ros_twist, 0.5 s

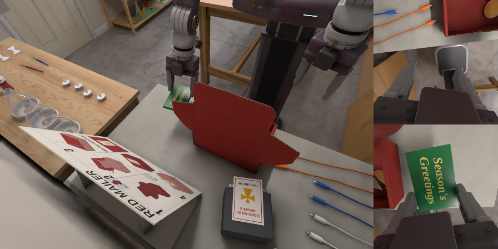R 509 -217 141, 20 -3 -98, 16 -98 7, 72. L 436 148 245, 2 -1 -100, -31 -95 0, 67. Base. Camera 906 90 615, -47 -36 -80, -52 85 -8

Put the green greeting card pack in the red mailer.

right_twist: {linear: {x: -0.022, y: 0.250, z: -0.006}, angular: {x: 0.04, y: -0.02, z: -0.17}}
right_gripper: {position: 0.066}
left_twist: {linear: {x: 0.218, y: 0.003, z: 0.027}, angular: {x: 0.03, y: -0.19, z: -1.44}}
left_gripper: {position: 0.043}
cmd_vel: {linear: {x: 0.000, y: 0.000}, angular: {z: 0.000}}
